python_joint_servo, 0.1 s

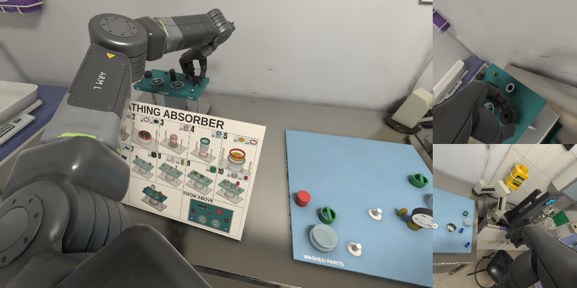R joints 122 65 -60 94 89 -115 28, 366 -386 483, 0 0 -100, 100 0 0, 96, tips 15 -12 123, 21 106 124, 4 106 125, -13 107 122, -28 104 102. L joints 109 48 -123 53 73 -87 99, 544 585 178, 2 2 -100, 9 -100 -2, 23, tips 15 -27 124, 23 -65 125, 6 -65 125, -10 -43 56, -22 -42 51. Torso joints 378. Base. Head 41 45. Camera 54 54 550, 53 47 -71, 66 -75 0
right.servo_j([2.123, 1.139, -1.050, 1.642, 1.560, -2.006, 0.491])
right.gripper.move(0.096)
right.move_thumb(0.015, -0.012, 0.123)
right.move_index(0.021, 0.106, 0.124)
right.move_middle(0.004, 0.106, 0.125)
right.move_ring(-0.013, 0.107, 0.122)
right.move_little(-0.028, 0.104, 0.102)
left.servo_j([1.899, 0.841, -2.142, 0.923, 1.276, -1.514, 1.721])
left.gripper.move(0.023)
left.move_thumb(0.015, -0.027, 0.124)
left.move_index(0.023, -0.065, 0.125)
left.move_middle(0.006, -0.065, 0.125)
left.move_ring(-0.010, -0.043, 0.056)
left.move_little(-0.022, -0.042, 0.051)
torso.move(0.378)
base.move(0.000, 0.000, 0.000)
head.move(0.720, 0.787)

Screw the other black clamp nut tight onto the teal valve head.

left.servo_j([1.896, 0.840, -2.141, 0.924, 1.275, -1.514, 1.725])
left.gripper.move(0.009)
left.move_thumb(0.017, -0.046, 0.119)
left.move_index(0.022, -0.054, 0.122)
left.move_middle(0.006, -0.057, 0.122)
left.move_ring(-0.011, -0.043, 0.055)
left.move_little(-0.021, -0.041, 0.052)
